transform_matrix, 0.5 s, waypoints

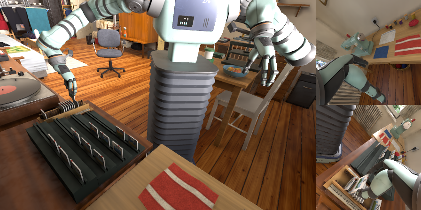R 132 -537 877, -12 -12 -99, 72 67 -17, 31, tips 13 10 104, 13 68 105, 5 38 52. L 389 113 1060, 0 0 -100, -100 0 0, 81, tips 13 10 103, 18 -89 104, 3 -90 105. Base. Camera 807 -256 1217, -84 15 -52, 13 99 7
right matrix: -0.684 0.720 -0.118 0.132 0.730 0.674 -0.118 -0.537 -0.005 -0.166 -0.986 0.877; gripper: 0.031; thumb: 0.013 0.010 0.104; index: 0.013 0.068 0.105; middle: 0.005 0.038 0.052
left matrix: 0.000 -1.000 -0.002 0.389 -1.000 0.000 0.001 0.113 -0.001 0.002 -1.000 1.060; gripper: 0.081; thumb: 0.013 0.010 0.103; index: 0.018 -0.089 0.104; middle: 0.003 -0.090 0.105
base: 0.000 0.000 0.000

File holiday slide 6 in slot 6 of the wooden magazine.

right matrix: -0.683 0.722 -0.113 0.132 0.730 0.675 -0.106 -0.537 0.000 -0.155 -0.988 0.859; gripper: 0.015; thumb: 0.013 0.018 0.103; index: 0.014 0.059 0.104
left matrix: 0.000 -1.000 -0.002 0.389 -1.000 0.000 -0.001 0.113 0.001 0.002 -1.000 1.060
